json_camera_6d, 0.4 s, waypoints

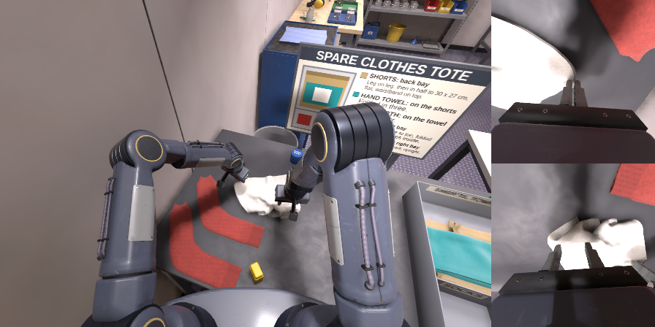R 156 148 820, -1 46 89, -100 -8 3, 45. L -31 62 934, 10 40 91, -81 -50 31, 4. Base. Head 0 49. Camera 784, 0 -66 -75
{"right": {"position": [0.156, 0.148, 0.820], "rotation": [-0.080, 0.887, -0.455, -0.997, -0.077, 0.026], "gripper": 0.045}, "left": {"position": [-0.031, 0.062, 0.934], "rotation": [-0.582, 0.765, -0.277, -0.807, -0.502, 0.311], "gripper": 0.004}, "base": [0.000, 0.000, 0.000], "head": [0.001, 0.850]}

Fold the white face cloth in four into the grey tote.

{"right": {"position": [0.174, 0.110, 0.849], "rotation": [0.152, 0.876, -0.458, -0.987, 0.111, -0.116], "gripper": 0.045}, "left": {"position": [-0.031, 0.063, 0.934], "rotation": [-0.583, 0.764, -0.277, -0.806, -0.503, 0.312], "gripper": 0.000}, "base": [0.000, 0.000, 0.000], "head": [0.002, 0.848]}
